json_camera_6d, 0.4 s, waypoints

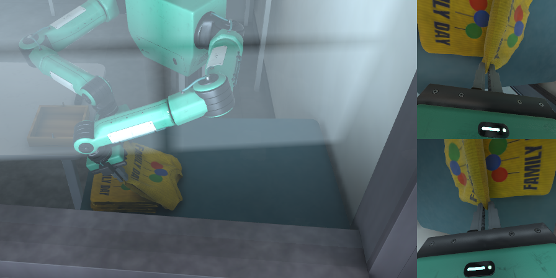R -274 2 1528, 36 73 58, -93 29 21, 8. L -267 118 1406, 34 59 73, 94 -28 -21, 6. Base. Camera 1230, 3 -72 -69
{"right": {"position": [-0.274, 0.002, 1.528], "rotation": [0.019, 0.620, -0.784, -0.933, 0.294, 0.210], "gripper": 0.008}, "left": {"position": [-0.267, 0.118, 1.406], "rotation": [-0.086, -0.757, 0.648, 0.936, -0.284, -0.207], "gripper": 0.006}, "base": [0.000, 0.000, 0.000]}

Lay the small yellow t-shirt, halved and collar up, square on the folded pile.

{"right": {"position": [-0.332, 0.032, 1.556], "rotation": [0.002, 0.624, -0.781, -0.851, 0.411, 0.327], "gripper": 0.008}, "left": {"position": [-0.326, 0.148, 1.433], "rotation": [-0.107, -0.744, 0.659, 0.856, -0.406, -0.320], "gripper": 0.004}, "base": [0.000, 0.000, 0.000]}
